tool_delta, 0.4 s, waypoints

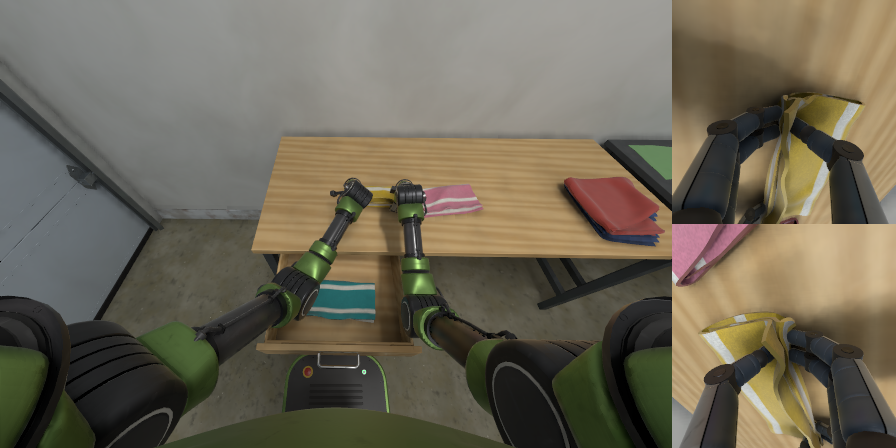R 246 713 606, 0 96 30, -26 28 -92, 5, tips 0 -11 143, 12 12 145, -12 10 145. L 62 714 614, 0 96 30, -5 -29 95, 4, tips 0 11 143, 12 -10 145, -12 -10 144. Base. Head 0 54. Camera 1534, 0 81 58, 100 0 0

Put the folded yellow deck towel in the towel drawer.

R499493482504499500495t500518491i500487495m500487495 L500508482496500500496t500482491i500513494m500514495 B500500500 E499500
